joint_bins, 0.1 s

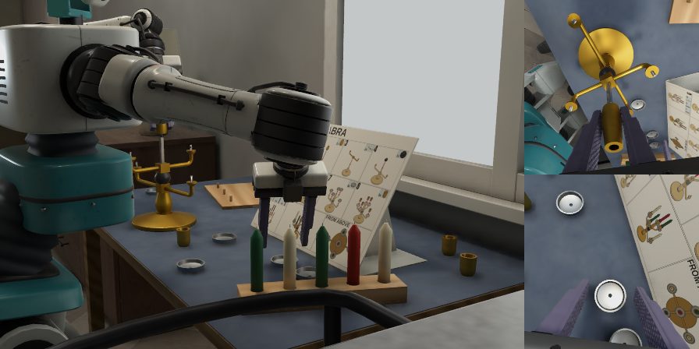R joints 63 73 -76 128 -99 62 -9, 387 -209 52, 19 36 -92, 88 -47 0, 68. L joints 123 69 -105 121 -52 82 -51, 335 196 241, -9 -41 -91, 97 -23 0, 28. Torso joints 256. Base. Camera -299 -1094 401, 57 80 -19, 81 -58 0

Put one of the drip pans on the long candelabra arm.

128 128 128 128 128 128 128 136 127 128 128 129 127 127 128 0 128 128 128 128
